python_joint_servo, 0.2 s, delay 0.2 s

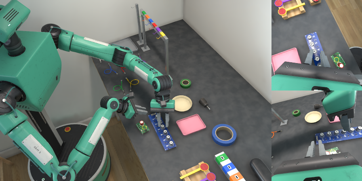R joints 47 22 -59 111 -156 71 37, 621 23 69, 64 41 -64, 54 -84 0, 13. L joints 68 8 -58 63 73 -81 138, 734 -48 77, 7 -45 -89, -100 -6 -5, 25. Torso joints 571. Camera 898 -802 1146, -24 65 -73, 97 24 -11
right.servo_j([0.813, 0.389, -1.030, 1.938, -2.714, 1.238, 0.643])
right.gripper.move(0.013)
left.servo_j([1.190, 0.141, -1.017, 1.096, 1.270, -1.409, 2.407])
left.gripper.move(0.025)
torso.move(0.571)

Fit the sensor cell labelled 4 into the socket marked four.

right.servo_j([0.860, 0.424, -0.995, 2.074, -2.606, 1.425, 0.668])
left.servo_j([1.240, 0.193, -1.061, 1.283, 1.172, -1.494, 2.554])
